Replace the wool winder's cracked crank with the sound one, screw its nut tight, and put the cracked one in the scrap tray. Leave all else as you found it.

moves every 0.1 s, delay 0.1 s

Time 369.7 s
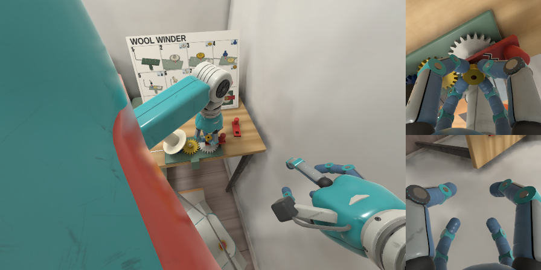C553 R550562268510576564578454543056t500465623i534500623m500534623r466500623e532544166 L510594316501600500589499546019t500516621i515500621m500484621r483500621e454544268 E554554

L496488502
L495477506501502501500
L489482522501507500500e505501510
L485493538500512500500e502502524
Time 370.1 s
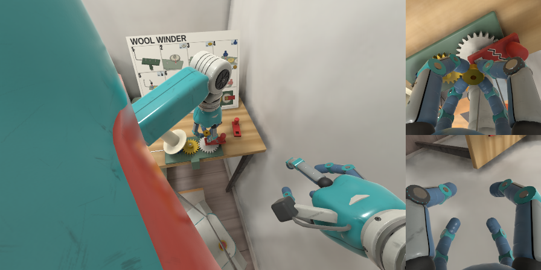C553 R550562268510576564578454543056t500465623i534500623m500534623r466500623e532544167 L507588321500600500590500543019t500516621i516500621m500483621r483500621e455544270 E554554

L481501548499514500500e494503537
L480505551500514500500e489501542
L480511546500513499500e488499538
L483518538500512499500e489497531
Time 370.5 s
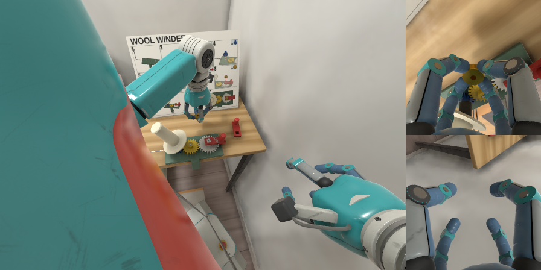C553 R550562268510576564578454543056t500465623i534500623m500534623r466500623e532544166 L498590341500600500597500523019t500516621i516500621m500483621r483500621e451544286 E554554

L490531522e495498517
L497540508501502500500e500499505
L500535500e502500501
L500522499
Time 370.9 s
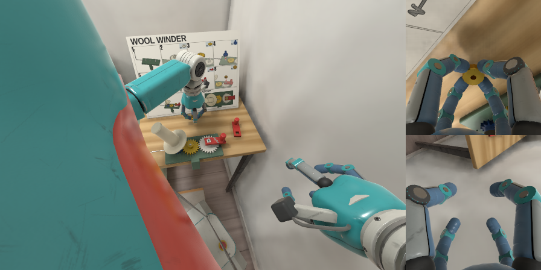C553 R550562268510576564578454543056t500465623i534500623m500534623r466500623e532544166 L496604347500600500599500517019t500516621i516500621m500483621r483500621e450544291 E554554

L499511499
L500504499
hold
hold
Lt500482489i474499482m500527483r527499483
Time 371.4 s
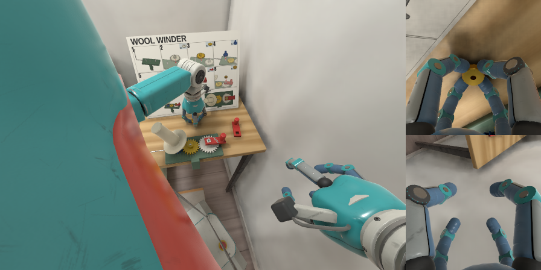C553 R550562268510576564578454543056t500465623i534500623m500534623r466500623e532544166 L496607347500600500599500517019t500516621i516500621m500483621r483500621e450544291 E554554

L500502499t500501500i499500500m500501500r501500500
Lt500502500i501500500m500499500r499500500
L500502499t500503500i502500500m500498500r498500500
L500501499t500503500i502500500m500498500r498500500
L499497499t500508500i509500500m500492500r492500500
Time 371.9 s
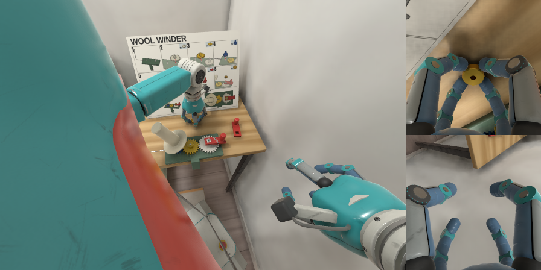C553 R550562268510576564578454543056t500465623i534500623m500534623r466500623e532544166 L496606347500600500598500517026t500519621i519500622m500480622r480500622e450544290 E554554

L500486499t500514502i517500501m500485501r484500501
L501475499500502500500i515500501m500487501r487500501
L504471495500513500500t500509501i509500501r491500501
L506473489499525500500
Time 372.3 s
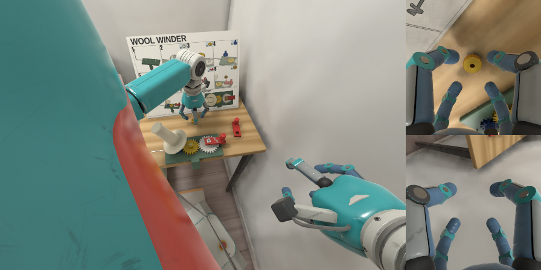C553 R550562268510576564578454543056t500465623i534500623m500534623r466500623e532544166 L497597346500600501600499509052t500533623i533500623m500467623r467500623e449544290 E554554

L509482484499535500500t500502500m500498500
L511491482500541500500i501500500e484497512
L512495481499543500500
L511496482499543500500
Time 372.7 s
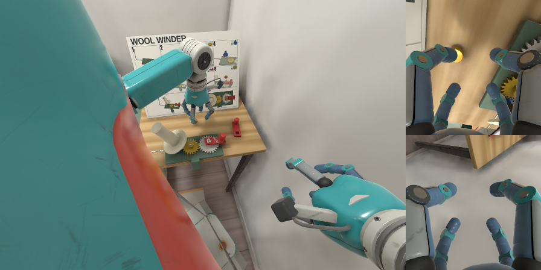C553 R550562268510576564578454543056t500465623i534500623m500534623r466500623e532544166 L501591339500600500588500453055t500534623i534500623m500466623r466500623e443543294 E554554

L511496482499543500500
L511496481499543500500
L512496481499543500500
L512496481500543499500e494493521
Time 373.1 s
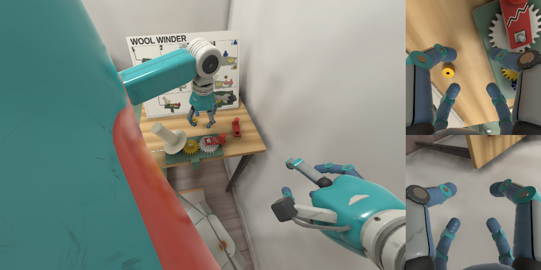C553 R550562268510576564578454543056t500465623i534500623m500534623r466500623e532544166 L506589330500600500541500409056t500534623i535500623m500465623r466500623e439541300 E554554

L512495481500543499500
L511495482499543500500
L511496482499543500500
L511496483499540500500
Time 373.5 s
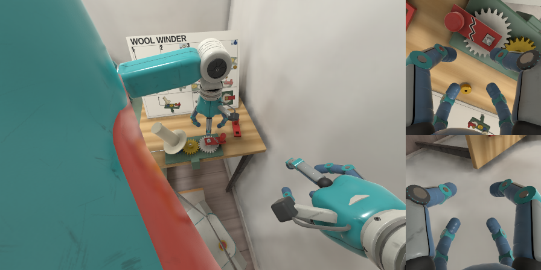C553 R550562268510576564578454543056t500465623i534500623m500534623r466500623e532544166 L511586322500600500477500403056t500534623i535500623m500465623r466500623e438537309 E554554

L509497486499531500500
L506498490500522500500
L504499493500516500500
L503500495499511500500
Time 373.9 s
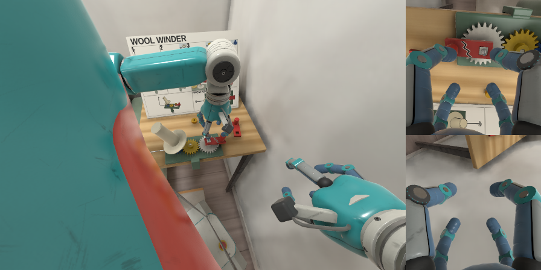C553 R550562268510576564578454543056t500465623i534500623m500534623r466500623e532544166 L514585317499600500442500418056t500534623i535500623m500465623r466500623e440536314 E554554

L502500497499506500500
hold
hold
hold
L500511500501498502500
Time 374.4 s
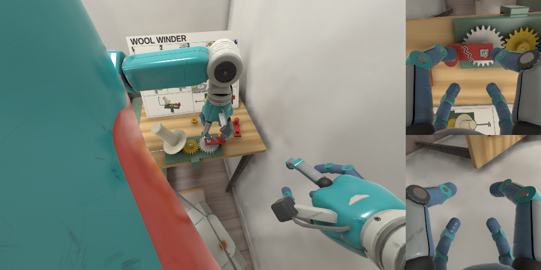C553 R550562268510576564578454543056t500465623i534500623m500534623r466500623e532544166 L514585317499600499438499422056t500534623i535500623m500465623r466500623e441535315 E554554

L501521500502497504500
L502526499502497504500
L501527499501497504500
L500523499
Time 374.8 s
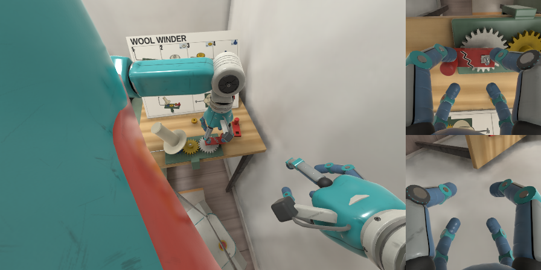C553 R550562268510576564578454543056t500465623i534500623m500534623r466500623e532544166 L515593317494600501441498419056t500534623i535500623m500465623r466500623e445537312 E554554

L500517500
L500509500
L500503500
hold
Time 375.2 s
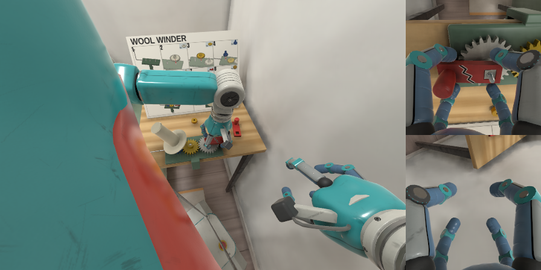C553 R550562268510576564578454543056t500465623i534500623m500534623r466500623e532544166 L515599317493600501442497419056t500534623i535500623m500465623r466500623e446537312 E554554

hold
Lt500492500i492500500m500508500r508500500
Lt500488500i489500500m500512500r512500500
Lt500488500i489500500m500512500r512500500
Lt500497499i495500499m500505499r505500499
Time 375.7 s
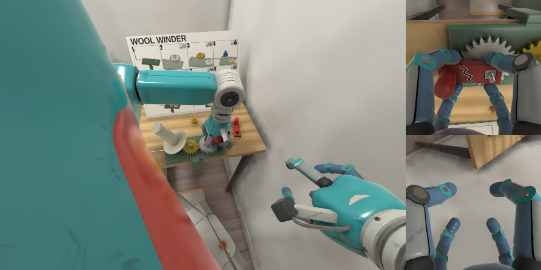C553 R550562268510576564578454543056t500465623i534500623m500534623r466500623e532544166 L515599317493600501442497419040t500527624i527500623m500473624r473500624e446537312 E554554

Lt500483491i476500487m500525487r525500486
Lt500470480i459500470m500541469r541500468
Lt500465474i455500460m500545459r545500459
Li456500462m500544462r544500462
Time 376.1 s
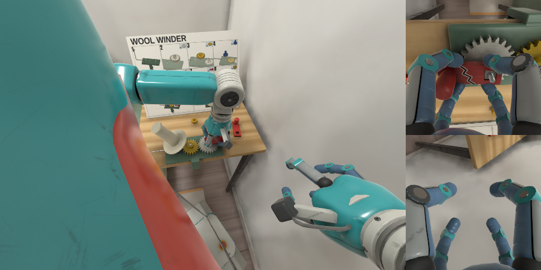C553 R550562268510576564578454543056t500465623i534500623m500534623r466500623e532544166 L515599317493600502442497419035t500524622i525500622m500476622r476500621e446537312 E554554

Lr543500463
Lt500467476r543500464
L500500500500500498500
L499497500499499494500
L499492501499499493500
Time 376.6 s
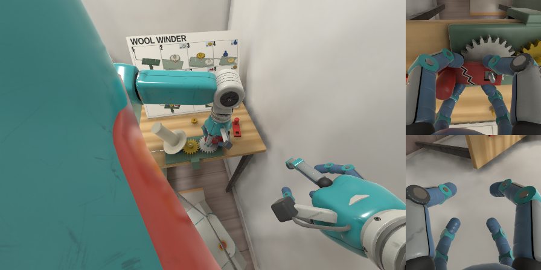C553 R550562268510576564578454543056t500465623i534500623m500534623r466500623e532544166 L515599317495600501442498419035t500524621i525500622m500476621r476500621e443537311 E554554

L499488500
L500484505500500499500
L502481514
L504485527500501500500
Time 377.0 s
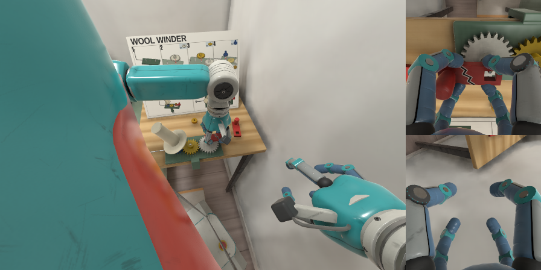C553 R550562268510576564578454543056t500465623i534500623m500534623r466500623e532544166 L515592319500600500443501418035t500524621i525500622m500476621r476500621e441536314 E554554

L505495539500502500500
L505502546500502500500
L506503549500502500500
L505508546500503500500
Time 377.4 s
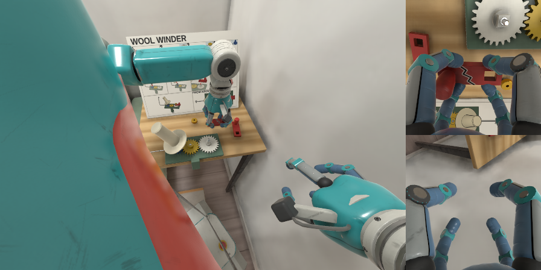C553 R550562268510576564578454543056t500465623i534500623m500534623r466500623e532544166 L517590336500600500440500420035t500524621i525500622m500476621r476500621e446532322 E554554

L504516539
L502525527i456500461
L501533511
L500533502
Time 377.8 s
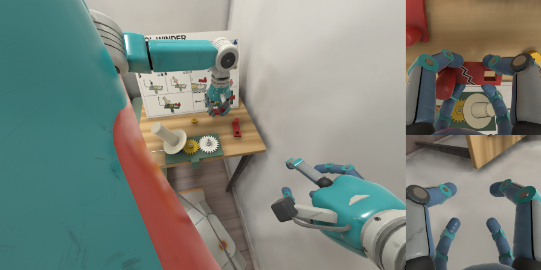C553 R550562268510576564578454543056t500465623i534500623m500534623r466500623e532544166 L519598350500600500439500421035t500524621i525500622m500476621r476500621e452530325 E554554

L500524499
L499513499
L499506499
hold
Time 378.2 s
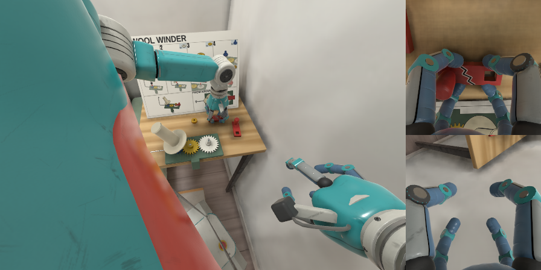C553 R550562268510576564578454543056t500465623i534500623m500534623r466500623e532544166 L519607350500600500439500421034t500524621i524500621m500476621r476500621e454531323 E554554

hold
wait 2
Lt500481490i473501485m500527485r526501486
Lt500501500i499500500m500501500r501500500
Lt500501500i501500500m500499500r499500500
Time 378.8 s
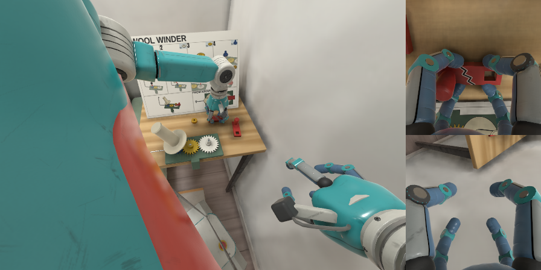C553 R550562268510576564578454543056t500465623i534500623m500534623r466500623e532544166 L519607350500600500439500421037t500525622i525500622m500475622r475500621e454531323 E554554

Lt500502500i502500500m500498500r498500500
Lt500502500i503500500m500498500r498500500
L500502500500501500500t500506500i506500500m500494500r495500500
Lt500508501i507500501m500492501r493500501
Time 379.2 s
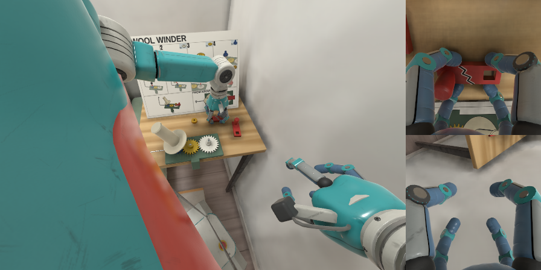C553 R550562268510576564578454543056t500465623i534500623m500534623r466500623e532544166 L519607350500600500438500421043t500529622i529500622m500472622r472500622e454531323 E554554

Lt500508501i508500501m500491501r492500501
Lt500507502i508500502m500492502r492500502
Lt500506502i507500502m500493502r493500502
L500497500t500504501r494500502
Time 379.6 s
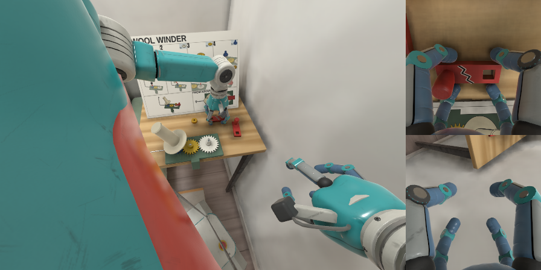C553 R550562268510576564578454543056t500465623i534500623m500534623r466500623e532544166 L519606350500600500438501422059t500537623i535500623m500465623r465500623e454531324 E554554

L500486500t500498500i498500500m500502500r502500500
L503474498t500490498i487500497m500513497r513500497
L507466495500501500500t500483495i477500493m500523493r523500492
L516473488500502500500t500499500i501500500m500499500r499500500
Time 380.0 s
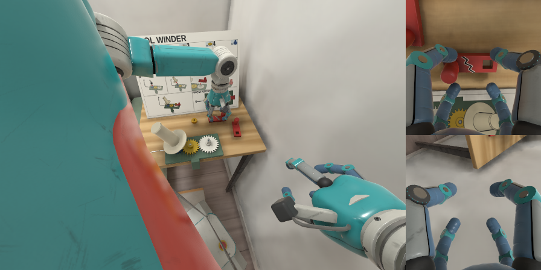C553 R550562268510576564578454543056t500465623i534500623m500534623r466500623e532544166 L520596349500600500438500422043t500529622i527500621m500473621r473500621e452530325 E554554

L529489479500504500500t500505501
L536501473500506500500
L535504474500506500500
L527504479500505500500
